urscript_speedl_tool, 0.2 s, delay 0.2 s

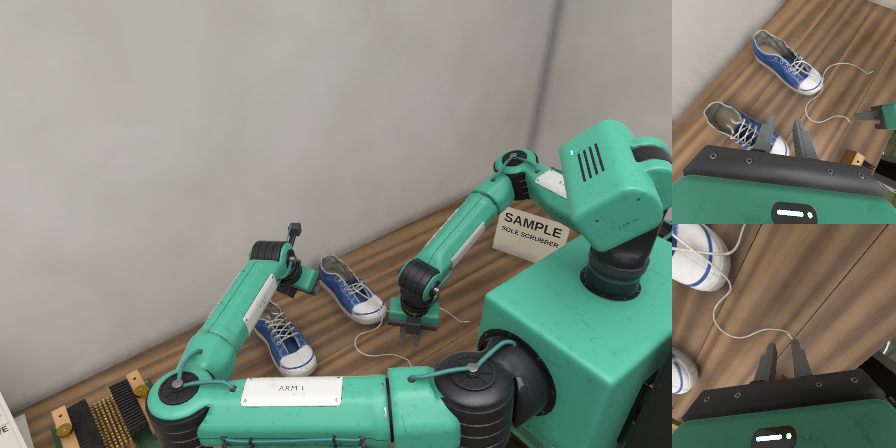R 142 995 886, -5 100 8, 99 6 -15, 22. L -95 862 934, 27 84 48, 88 -1 -48, 27. Base. Camera 1073, -2 59 81, 100 3 0

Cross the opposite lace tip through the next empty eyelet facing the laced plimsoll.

speedl(in_tool([0.042, 0.040, -0.019, 0.11, 0.23, -0.62]), a=5) # right
rq_move(205) # right
speedl(in_tool([-0.069, 0.074, -0.037, 0.23, -0.01, -0.33]), a=5) # left
rq_move(185) # left
set_base([0.000, 0.000, 0.00])
